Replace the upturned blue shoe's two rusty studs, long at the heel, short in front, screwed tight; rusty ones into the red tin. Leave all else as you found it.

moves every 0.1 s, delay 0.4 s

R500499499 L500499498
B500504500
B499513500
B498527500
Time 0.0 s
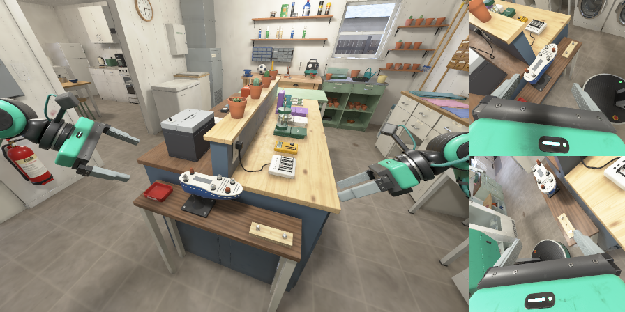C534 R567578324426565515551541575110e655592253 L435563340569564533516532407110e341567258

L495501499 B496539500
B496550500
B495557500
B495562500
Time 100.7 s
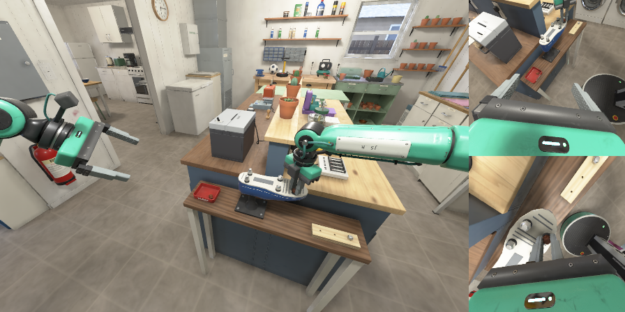C534 R555610355500600500564500423015e627538298 L435562340569564533516532407110e342568258

R501499499500445500500
R501499499500446500500
R501499499500446500500
R501499499500446500500e500504501
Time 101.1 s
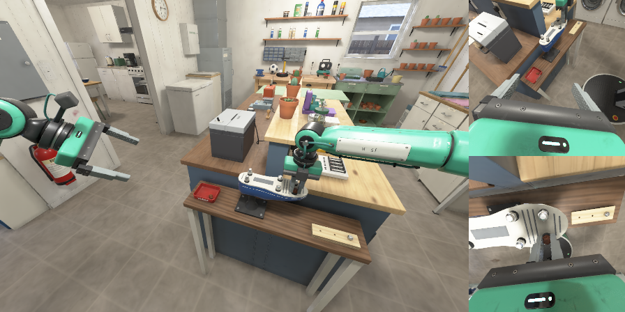C534 R555610355500600500598500482015e627540298 L435562340569564533516532407110e342567258

R501499499500446500500
R501499499500446500500
R501499499500446500500
R501499499500446500500e500504501
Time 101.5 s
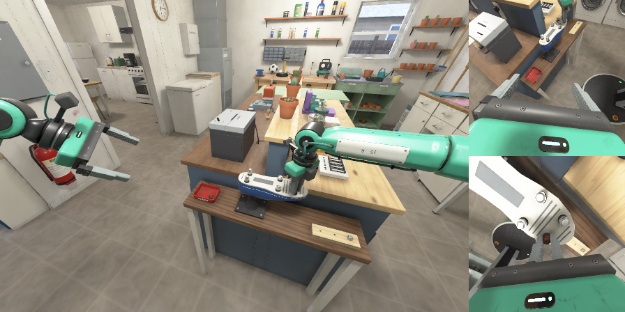C534 R555610355500600500581500559015e628544298 L435562340569564533516532407110e342567258

R501499499500446500500
R501499499500446500500
R501499499500446500500
R501499499500445500500e500503501
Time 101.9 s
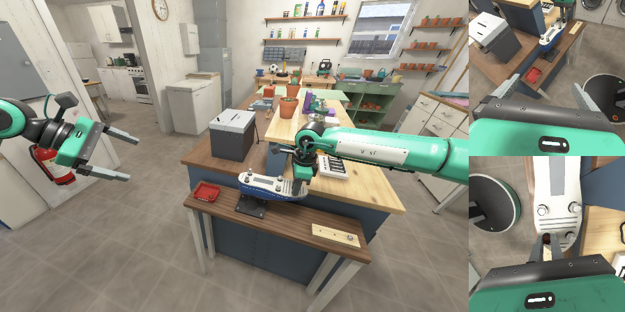C534 R555610355500600500504500600015e628546298 L435562340569564533516532407110e342567258

R501499499500445500500
R501499499500446500500
R501499499500446500500
R501499499500446500500e499502501
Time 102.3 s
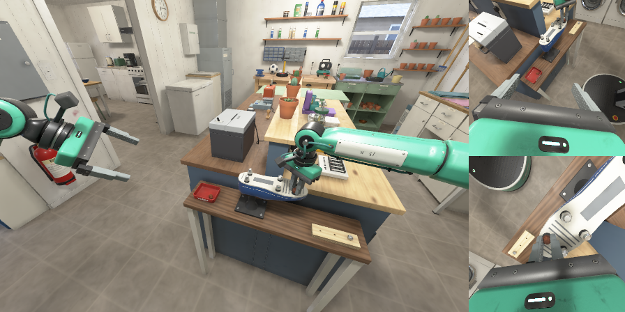C534 R555610355500600500430500572015e629548299 L435563340569564533516532406110e342567258

R501499499500446500500
R501499499500446500500
R501499499500449500500
R501499499500468500500
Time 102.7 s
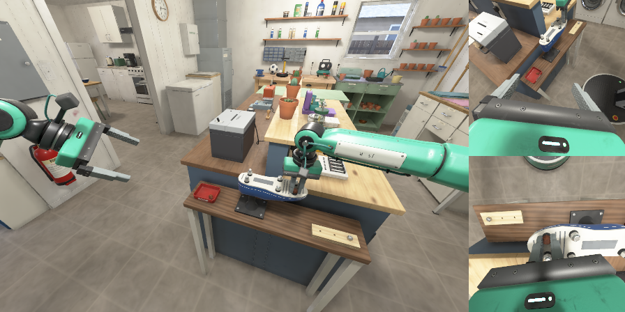C534 R555610355500600500400500499015e629550299 L435563340569564533516532407110e342567258

R501499499500488500500
hold
hold
R501499499500500500510
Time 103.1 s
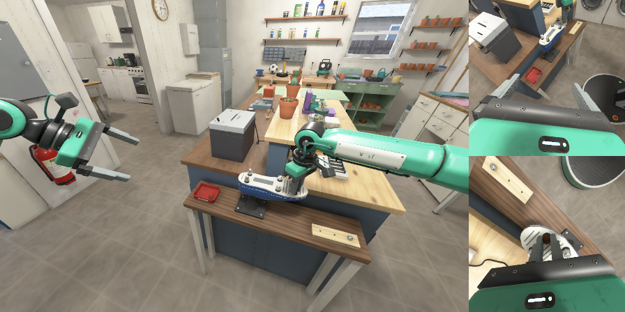C534 R555610355500600500422500437015e629552299 L435563340569564533516532407110e342567258

hold
hold
hold
R501499498500504500500
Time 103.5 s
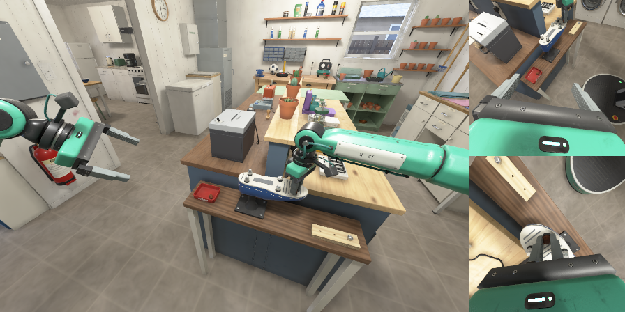C534 R555610355500600500423500436025e629552299 L435563340569564533516532407110e342567258

R501499499500523500500e498496501
R501499499500543500500
R500499499501552500500
R500500498500554500500
R501499499500554501500e499495500
